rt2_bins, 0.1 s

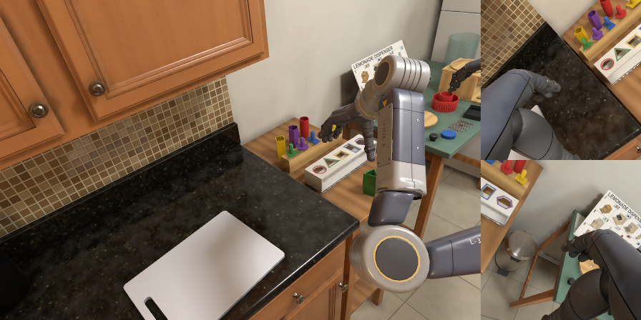R 510 -226 286, 0 0 -100, 100 0 0, 96, tips 15 -12 123, 21 106 124, 4 106 125, -13 107 122, -28 104 102. L 495 272 337, 0 0 -100, -100 0 0, 96, tips 15 12 123, 21 -106 124, 4 -106 125, -12 -107 122, -28 -104 102. Base. Camera 44 754 795, 74 -32 -59, -49 -86 -15

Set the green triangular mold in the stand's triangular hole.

0 128 128 128 128 128 128 0 128 128 128 128 128 128 128 128 128 128 128 128 128 128 128 128 128 128 128 128 128 0 128 128 128 128 128 128 128 128 128 128 128 128 128 128 128 131 130 135
